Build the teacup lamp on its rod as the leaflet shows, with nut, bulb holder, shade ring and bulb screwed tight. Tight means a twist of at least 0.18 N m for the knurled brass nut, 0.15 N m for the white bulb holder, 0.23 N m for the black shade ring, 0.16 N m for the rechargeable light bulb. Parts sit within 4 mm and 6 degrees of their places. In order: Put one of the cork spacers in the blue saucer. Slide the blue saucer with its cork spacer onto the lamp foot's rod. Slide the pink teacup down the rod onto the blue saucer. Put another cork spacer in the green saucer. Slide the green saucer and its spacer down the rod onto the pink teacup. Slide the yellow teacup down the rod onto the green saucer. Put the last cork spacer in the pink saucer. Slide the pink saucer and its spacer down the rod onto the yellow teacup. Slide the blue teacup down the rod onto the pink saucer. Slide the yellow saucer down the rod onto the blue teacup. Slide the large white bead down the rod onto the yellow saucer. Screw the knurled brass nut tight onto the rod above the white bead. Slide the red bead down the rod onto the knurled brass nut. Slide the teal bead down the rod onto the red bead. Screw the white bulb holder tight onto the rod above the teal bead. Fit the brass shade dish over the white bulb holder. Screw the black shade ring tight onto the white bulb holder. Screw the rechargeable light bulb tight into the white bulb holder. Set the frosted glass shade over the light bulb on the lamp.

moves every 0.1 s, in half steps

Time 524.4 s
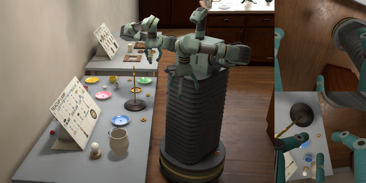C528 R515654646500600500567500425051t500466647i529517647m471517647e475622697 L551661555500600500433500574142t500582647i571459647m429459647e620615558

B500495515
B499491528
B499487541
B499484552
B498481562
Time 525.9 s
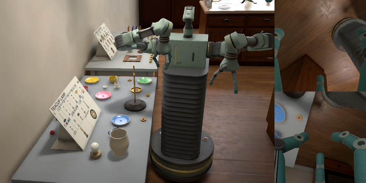C528 R532654622500600500597500475051t500466647i529517647m471517647e471622641 L612660566500600500403500524142t500582647i571459647m429459647e669615606

hold
hold
hold
hold
R489520498
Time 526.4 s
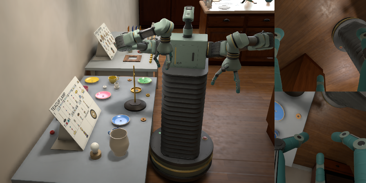C528 R533654621500600500597500477051t500466647i529517647m471517647e471622640 L614661567500600500403500523142t500582647i571459647m429459647e670615608

R478542495
R467566491
R462580488
R455596483
R449608481
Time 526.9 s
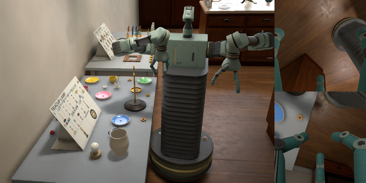C528 R527668618500600500597500477051t500466647i529517647m471517647e465632641 L614661567500600500403500523142t500582647i571459647m429459647e670615608

R444618480
R442622480
R442624480
R442624480
R442624478
